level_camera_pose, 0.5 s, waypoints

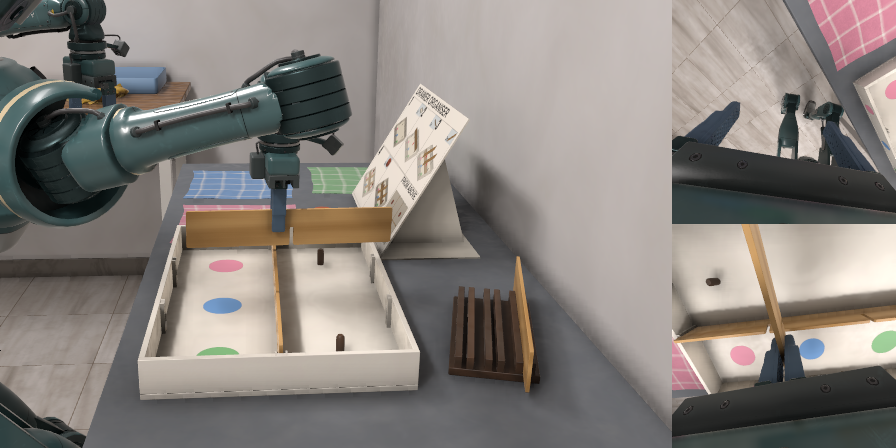R -85 396 1172, -3 100 0, 21 1 -98, 4. L -456 296 1454, 0 100 0, 73 0 -69, 110. Base. Camera 1321, 1 32 95, 100 -2 0
R479599543497600500521501402004 L386574613500600500573500431110 B500500500

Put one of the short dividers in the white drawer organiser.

R472599550497600500509500400000
